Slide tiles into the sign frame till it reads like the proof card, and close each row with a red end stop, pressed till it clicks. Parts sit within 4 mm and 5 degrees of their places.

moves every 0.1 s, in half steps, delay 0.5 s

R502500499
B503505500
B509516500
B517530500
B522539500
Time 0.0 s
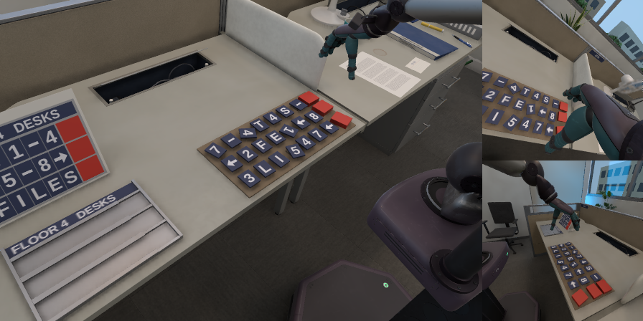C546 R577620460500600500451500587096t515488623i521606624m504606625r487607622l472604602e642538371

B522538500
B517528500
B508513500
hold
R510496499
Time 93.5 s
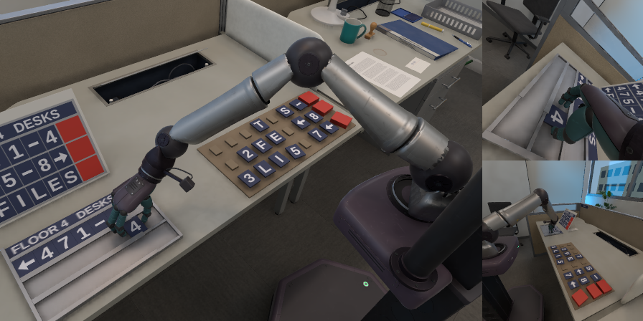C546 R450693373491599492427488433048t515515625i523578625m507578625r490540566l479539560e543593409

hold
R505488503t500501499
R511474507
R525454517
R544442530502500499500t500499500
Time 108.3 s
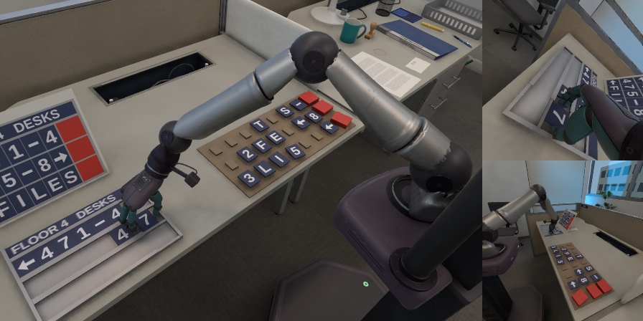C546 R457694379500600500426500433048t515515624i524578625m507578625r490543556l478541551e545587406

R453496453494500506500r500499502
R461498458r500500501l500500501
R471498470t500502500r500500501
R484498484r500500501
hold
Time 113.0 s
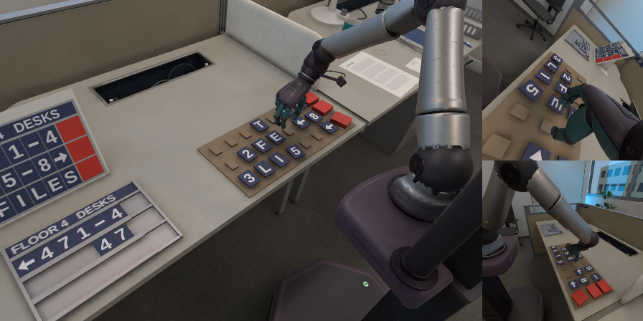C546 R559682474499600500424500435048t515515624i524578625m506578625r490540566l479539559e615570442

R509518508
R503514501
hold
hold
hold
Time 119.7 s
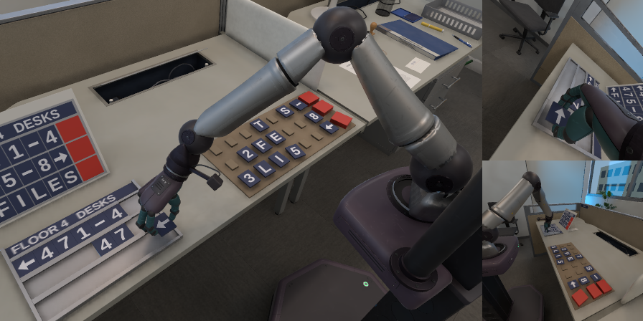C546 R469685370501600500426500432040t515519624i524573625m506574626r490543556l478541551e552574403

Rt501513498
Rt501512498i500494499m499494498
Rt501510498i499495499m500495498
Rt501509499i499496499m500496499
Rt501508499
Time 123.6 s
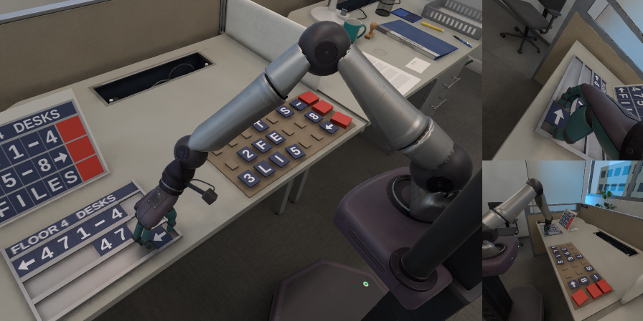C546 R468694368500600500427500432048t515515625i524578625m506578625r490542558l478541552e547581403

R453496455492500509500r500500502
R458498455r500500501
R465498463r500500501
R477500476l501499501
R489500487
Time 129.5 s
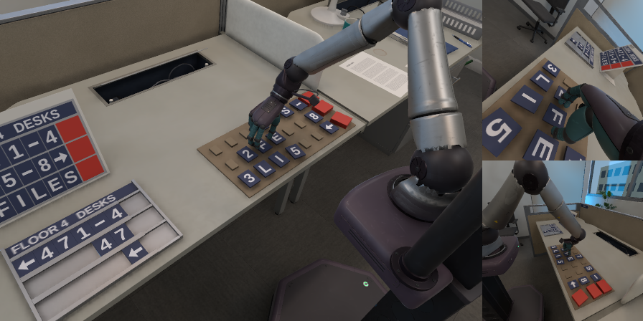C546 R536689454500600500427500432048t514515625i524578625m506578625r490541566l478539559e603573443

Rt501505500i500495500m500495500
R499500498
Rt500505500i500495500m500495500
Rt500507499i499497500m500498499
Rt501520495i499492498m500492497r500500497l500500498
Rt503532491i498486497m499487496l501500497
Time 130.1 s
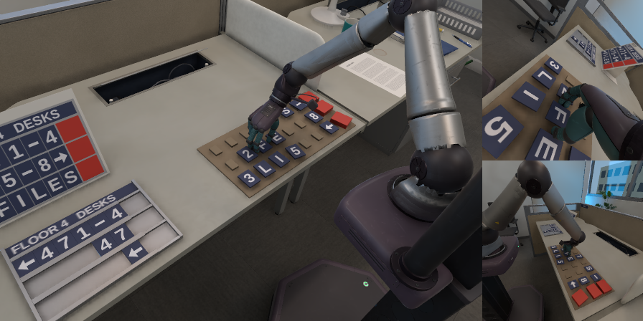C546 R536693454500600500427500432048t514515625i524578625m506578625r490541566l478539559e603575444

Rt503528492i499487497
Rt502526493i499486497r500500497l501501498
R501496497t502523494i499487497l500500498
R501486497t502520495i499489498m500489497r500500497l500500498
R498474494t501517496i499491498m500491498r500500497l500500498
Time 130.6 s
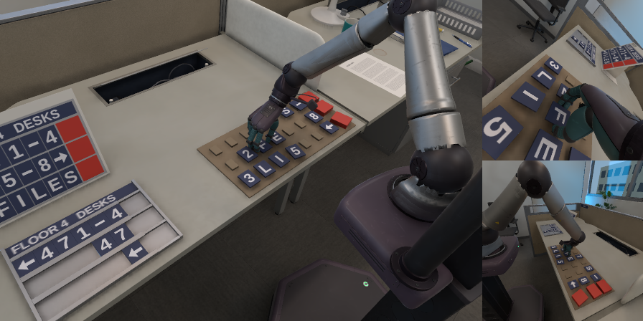C546 R536693454500600500427500432040t515519624i524574625m507574625r490541566l478540559e602575445

R487462479t501515497i499492499m500493498l500501498
R471454459t501514498i499493499m500494499r500501497l500501498e483464468
R450458432t501512498l500501498
R433466415i499494499l500501498
R420480398t501512498r499501498
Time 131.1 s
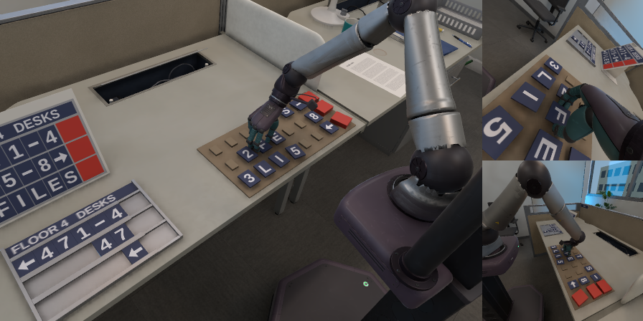C546 R536692454500600500427500432038t515520624i524574625m506574625r490540561l479540555e603574444

R415490391
R411494386r499501499
R413496386500502500500
R413498384
R413498386e427502457
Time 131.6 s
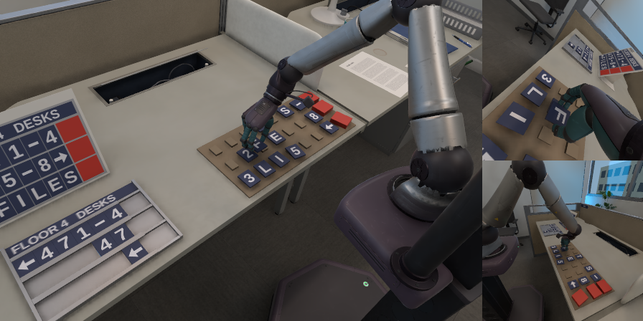C546 R528684445500600500427500432039t515520624i524574625m506574625r490541557l478541552e599568438

R413498386
R411498386
R411496386
R413498384
R413496386
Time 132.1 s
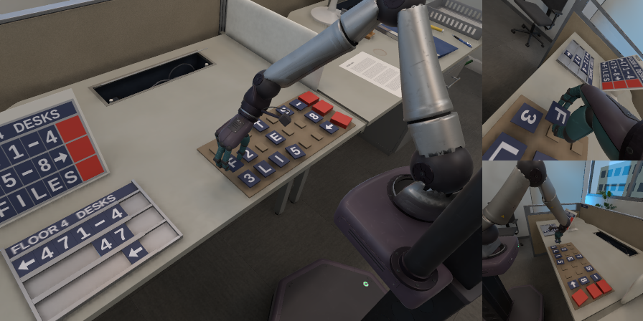C546 R510683422500600500426500432040t515520624i524574625m506574625r490542556l478542551e586567432

R413498386
R417498391
R421502398
R433506413e442522433
R447514429
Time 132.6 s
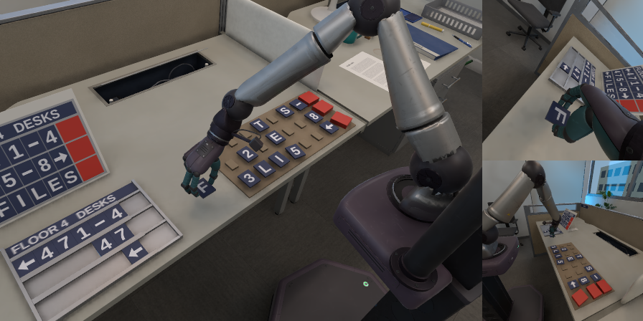C546 R491683397500600500426500432040t515520624i524574625m506574625r490542556l478542551e570568421

R465520451
R479528469
R490526484
R497522492
hold
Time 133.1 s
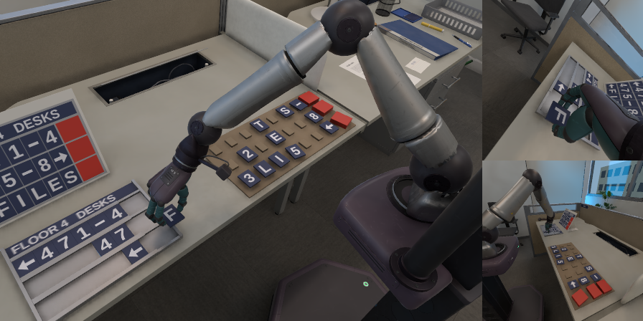C546 R473684375500600500426500432040t515520624i524574625m506574625r490542556l478542551e555572407

R502504499
hold
hold
hold
R502498499
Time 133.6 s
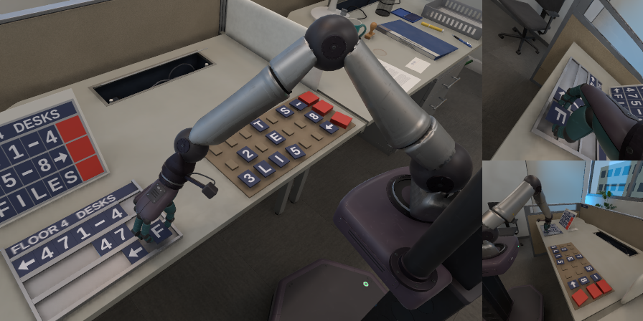C546 R468689368500600500426500433039t515520624i524574625m506574625r490542556l478542551e549577402

hold
R504504499
R506514498500502500500
R508522497
R506522498
R504516499
R501508502
R499502503
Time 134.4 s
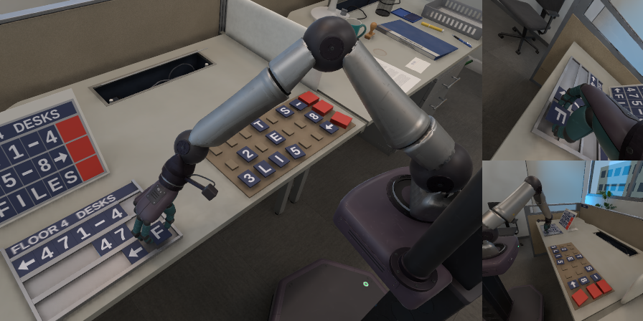C546 R468690368500600500426500433039t515520624i524574625m506574625r490542556l478542551e549578402

R499500503
R499500503t500512498i500495499r500501499
hold
hold
hold
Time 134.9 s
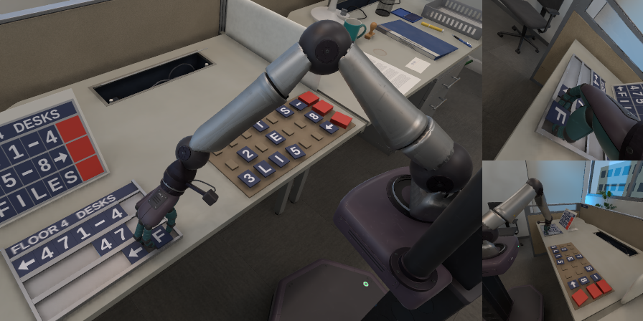C546 R468694368500600500426500433039t515520624i523574625m506574625r490542556l478542551e548580403

R502498499t500506499i500497500m500497499
Rt500501500i499500500m500499500
Rt500498500i500502500m500502500
R501498497t500496500i500504500m500504500
hold
Ri500501500
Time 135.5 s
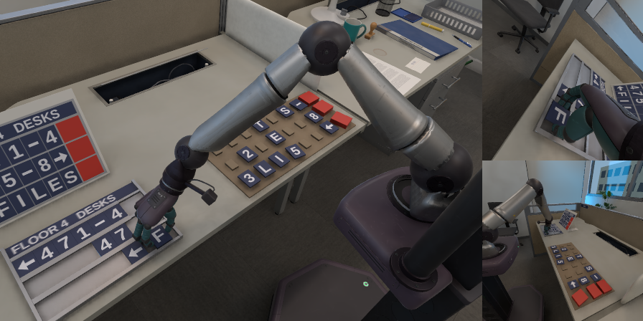C546 R468694368500600500426500433040t515519624i524574625m507574625r490543556l478542551e548581403

hold
Rm500501500
hold
hold
R497496492496500506500
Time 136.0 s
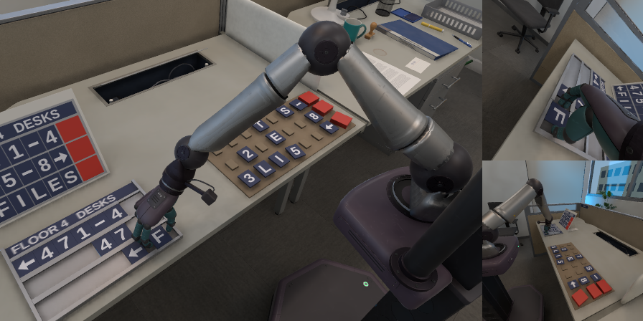C546 R467694368500600500426500433046t515516624i524578625m507577625r490543556l478542551e548581403

R490494484489500512500
R477494474486500515500r500499502l500499501
R465494463486500515500
R454494456491500511500i500501500l500500502
R453496453r500500502l500500502
R459498459
R471500470r500500502
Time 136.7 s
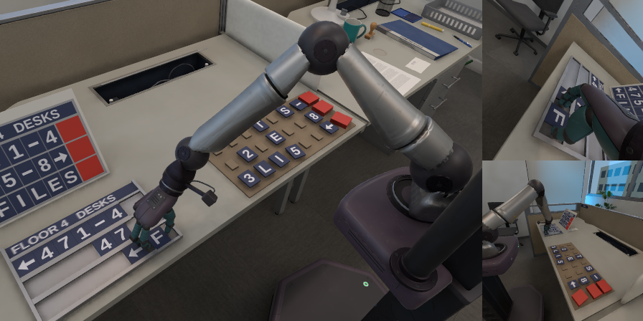C546 R466694366496600496426495433048t515515624i524577625m507579625r490543556l478542551e548582406

R486498484r500499501
hold
Rl501499501
Rt500501500
hold
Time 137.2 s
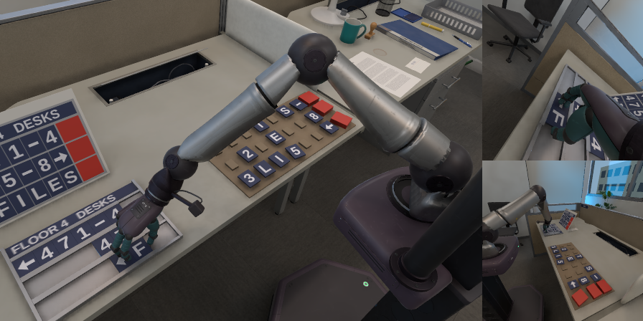C546 R457693358491599492426487434049t515514624i524578625m507579625r490542559l478541554e544588406

hold
R504488501
R508474506
R521454518500500500500r500500501
R539442533501498497500r500500502l500500502
R560446554503498497500l500500503e549436520
R578456569504498494500r500500502e558436527
R591474581506500494500r500500502
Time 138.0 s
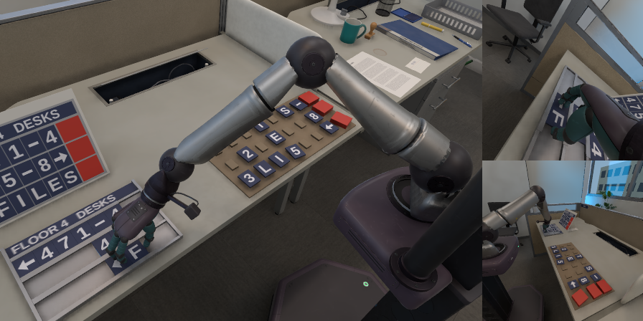C546 R456692356491599492426487434049t515515624i524578625m507579625r490541560l478540555e543589403

R596486586508500491500r500500502l500500502
R601496587508500491500r500500502
R601498587508498491500r500500502l501500501
R601498588506498492500r500500502
R602498590506498492500l501499501
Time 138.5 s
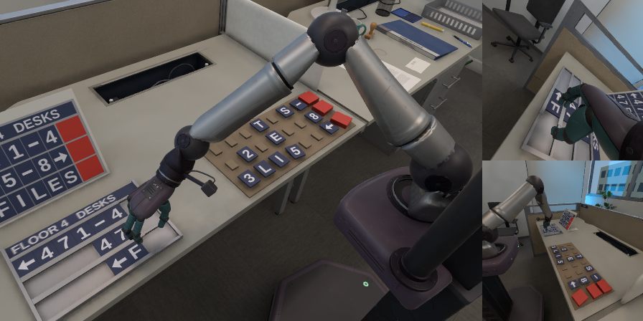C546 R466682366492599493427490433049t515515624i524578625m507579625r490541562l478540557e551578407

R602498590
R601498588
R601500588e577482542
R602500590502498499500
R601500588
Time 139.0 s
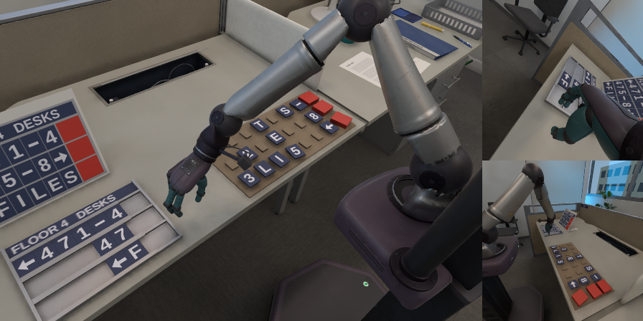C546 R486682385498600498427497432049t515515624i524578625m507579625r490541565l479540559e565569417

R602498590
R602498590
R604500590
R601500588499498498500
R601500588e566494514
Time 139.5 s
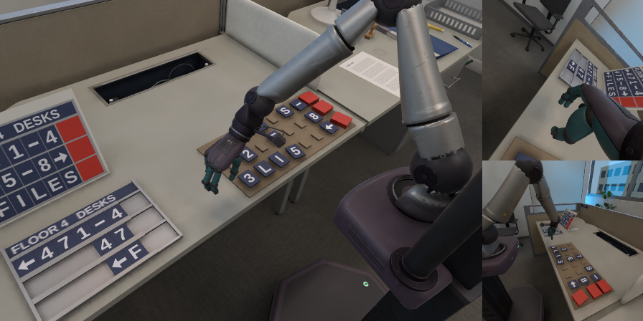C546 R508682404499600500427500432049t515515624i524578625m507579625r490541566l479539560e582564426

R596500586e558496510
R592500581e554498509
R578504569e546502510
R565508554e534506512
R544514538500498500500e519510513
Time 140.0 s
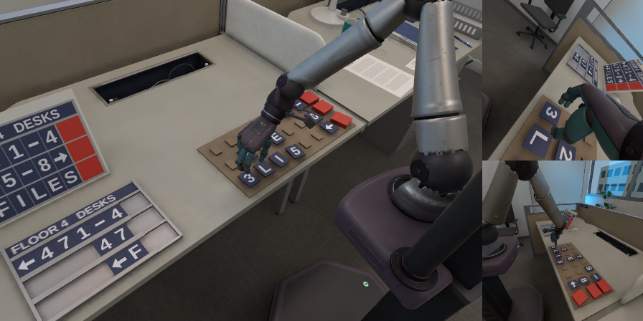C546 R529682423500600500428500431049t515515624i524578625m507579625r490541566l479539560e600562432

R529516524
R515518512
R508516504
R503510501
hold
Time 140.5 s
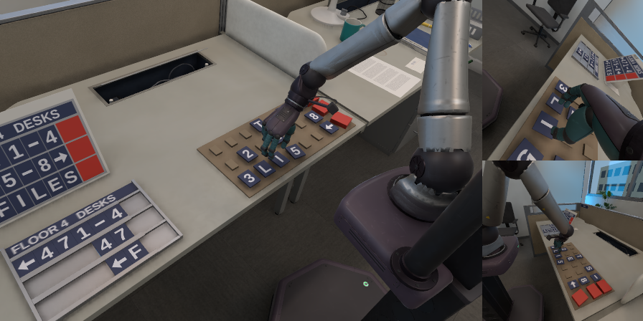C546 R546683439500600500428500431049t515515624i524578625m507579625r490541566l479539560e611562435

hold
R501500497
hold
hold
R499512498500502500500
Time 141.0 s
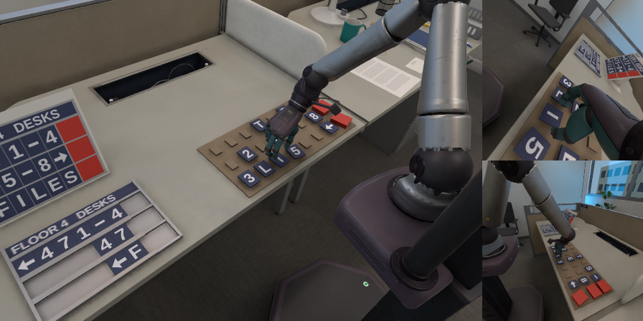C546 R548686441500600500428500430049t515515624i524578625m507579625r490541566l479539560e612564437

R499524498
R499532498
R500530500
R501522497
R502514499
hold
R502502499
hold
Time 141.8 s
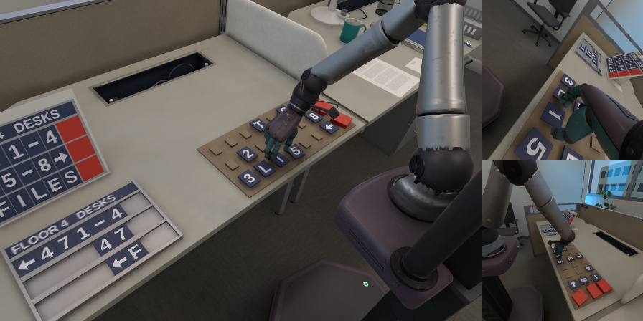C546 R548689441500600500428500431049t515515624i524578625m507579625r490541566l479539560e612567439

hold
Rt500505500i500495500m500495500
R499500498
Rt500505500i500495500m500495500
Rt500507499m500498499l500500499
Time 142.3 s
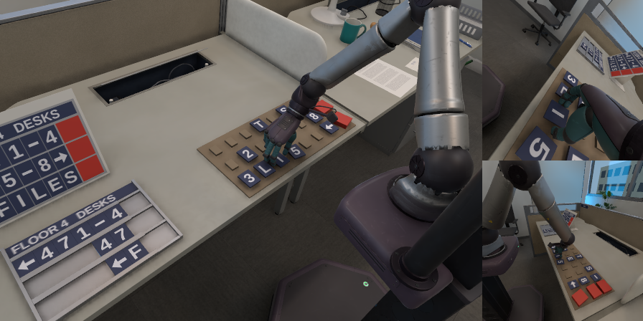C546 R548693441500600500428500431049t515515624i524578625m507579625r490541566l479539560e611569441

Rt502522495i499491498m499492497r500500498l500500498
Rt503534489i498485496m499486495r500500497l501500497
Rt503530491
Rt502528492r500500497l501501497
R501492497t502525493i499486497m500487496r500500497
R501482497t501522495i499488498m500489498l500500498
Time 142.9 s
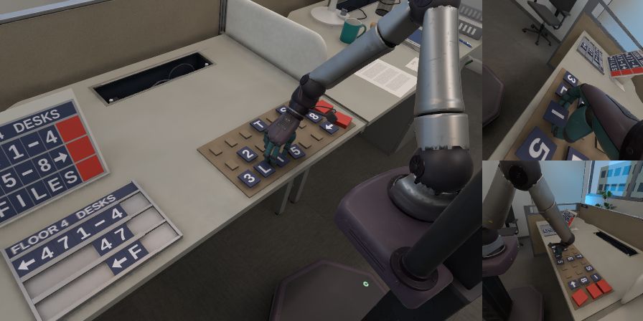C546 R548693441500600500428500431041t515518625i524574625m507574625r490541566l479539560e611569441

R492468490t501518496i499490499m500491498r500500497l500500498
R475456475t501515497i499492499m499492499l500500498
R451454455500502500500t501512498i499493499m500493499r500501497l500501498
R430462435t501510499i499494499m500495499l500501498
R412474420t501509499i500495499r500501498
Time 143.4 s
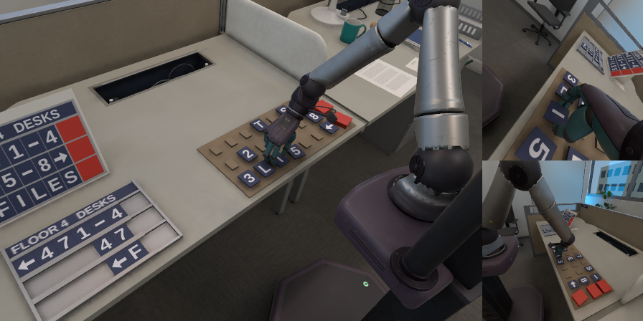C546 R548693441500600500428500431038t515521624i524574625m506574625r490541562l479540556e611569441

R401484411t501509498
R397492406t501509499m500496499r500501499l500501499e423500479
R396496404e418504477
R396498402t501512498i499495499m500495498r499501499e415506474
R396498404501502502500t501513497i499494499m499494498r499501499e415510472
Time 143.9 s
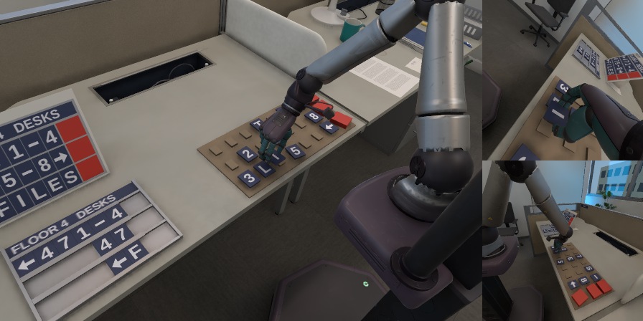C546 R541685435500600500427500431040t515519624i524574625m507574626r490541558l479540553e608564436

R394498405
R396498404t501513498
R396498404t501516497i499492499m500493498
R396498404t501518497i499491499m500492498
R396498404501502502500i499491498
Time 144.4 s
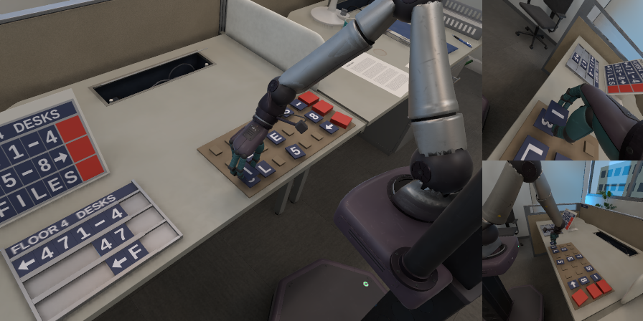C546 R519683416501600500427500431040t515519625i524574625m507574625r490542557l478542551e592563431

R396498404t501517497
R397498408t501515497i499492498m500493498
R402498410t501513498i500493499m500494499e421526423
R414502419i500494499
R428508431
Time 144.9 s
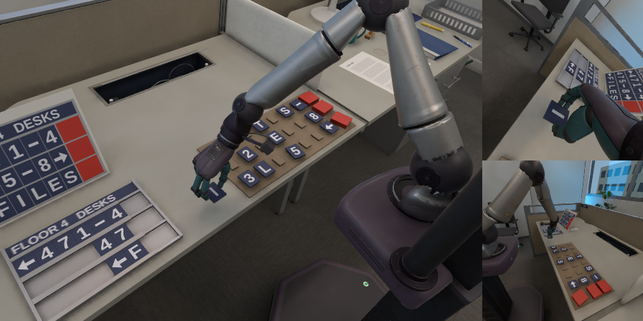C546 R497683395500600500427500432039t515520624i524574626m506574625r490543556l478542551e574566422

R447518450500502500500t501512498
R466526467m500495498
R481530481t501511498i499495499
R492526490
R497516499
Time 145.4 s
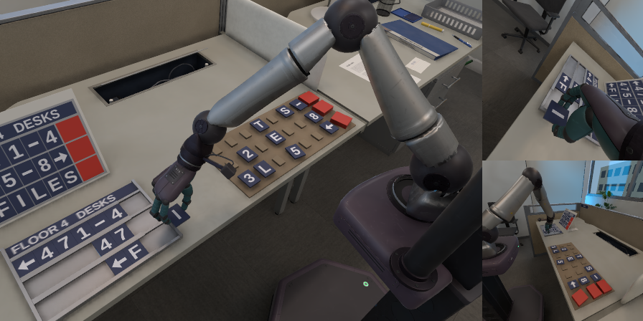C546 R475683376500600500426500432039t515519624i524574625m506574625r490543556l478542551e557571408

R502506499499500503500t501513498i499493499m500494499
Rt501515497i499492499m500493499
hold
hold
R503510497t501513497i500493498m499494498
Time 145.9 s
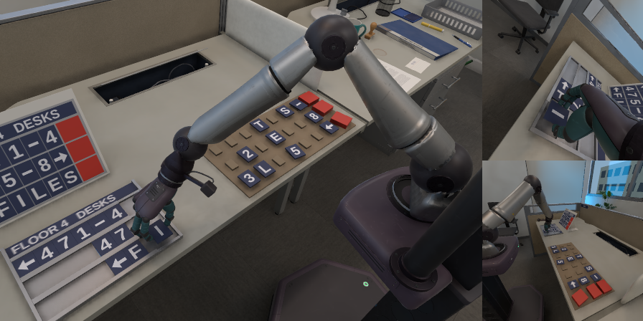C546 R467689369501600500426501433040t515519624i524574625m507574625r490543556l478542551e549577402

R505518496t501512498i500494499
R506524498500502500500t501511498
R504520499t501514497i499493499
R503512501t501516497m500493498
R501504502
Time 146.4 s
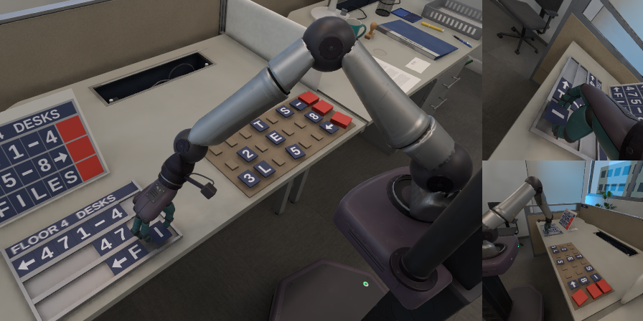C546 R467690369500600499426500433039t515520624i524574625m507574625r490543556l478542551e549578403

R499500503i499492499
R499500503
hold
Rt500514498i499493499m500494499
hold
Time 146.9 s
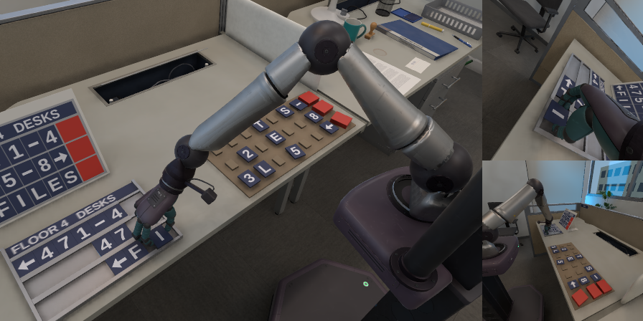C546 R467694368500600499425500434039t515519624i524574625m506574625r490543556l478542551e548581404

hold
Rt500507499i500496499m500497499
R502498499t500500499i500499500m500500499
Rt500498500i500502500m500502500
Rt500496500i500504500m500504500
hold
Rm500502500
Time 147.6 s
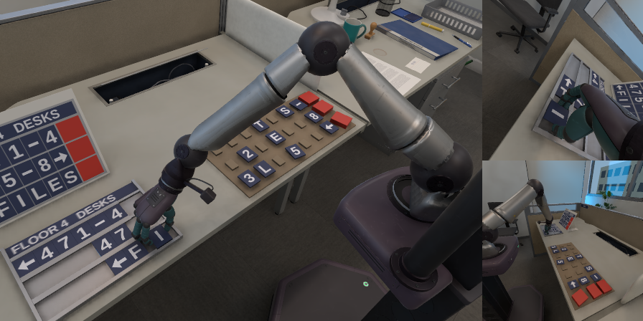C546 R467694369500600499425500434039t515519624i524574626m507574625r490543556l478542551e547581404

hold
hold
hold
hold
hold
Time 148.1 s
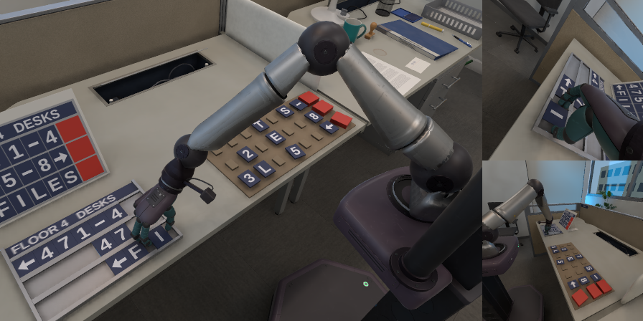C546 R467694369500600499425500434047t515516624i524577626m507578625r490543556l478542551e547581404

R504496499
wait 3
R501498489496498506500
R494496477491496511500
R482494466486498515500r500499502l500499502
R468494460486498515500r500500503l501498502
R456494456491500511500r500500503l501498502
R453496453r500500502l500500502
